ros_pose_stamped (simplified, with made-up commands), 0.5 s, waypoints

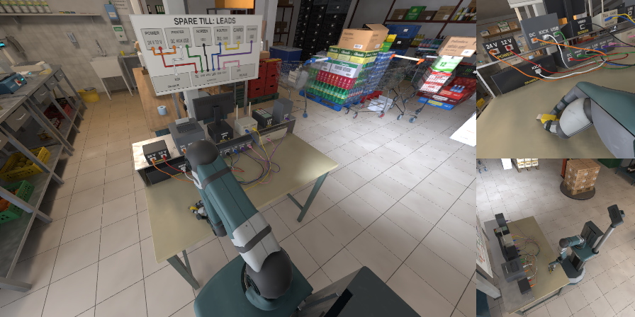R 507 70 11, 59 61 -53, 72 -70 0, 4, tips 17 33 124, 16 57 125, 7 45 63. Base. Head -34 42. Camera 9 127 766, 62 -41 -67, -55 -83 0
pose: {position: {x: 0.5068, y: 0.0700, z: 0.0110}, orientation: {x: -0.807, y: -0.340, z: -0.445, w: 0.189}}
gripper: {position: 0.0036}
thumb: {thumb_x: 0.0166, thumb_y: 0.0326, thumb_z: 0.1242}
index: {index_x: 0.0159, index_y: 0.0574, index_z: 0.1249}
middle: {middle_x: 0.0065, middle_y: 0.0450, middle_z: 0.0634}
base: {forward: 0.0000, left: 0.0000, turn_left: 0.000}
head: {pan: -0.585, tilt: 0.734}

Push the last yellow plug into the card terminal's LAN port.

pose: {position: {x: 0.5101, y: 0.0678, z: 0.0090}, orientation: {x: -0.778, y: -0.306, z: -0.508, w: 0.207}}
gripper: {position: 0.0000}
thumb: {thumb_x: 0.0163, thumb_y: 0.0448, thumb_z: 0.1201}
index: {index_x: 0.0180, index_y: 0.0482, index_z: 0.1218}
middle: {middle_x: 0.0065, middle_y: 0.0450, middle_z: 0.0632}
base: {forward: 0.0001, left: 0.0000, turn_left: 0.000}
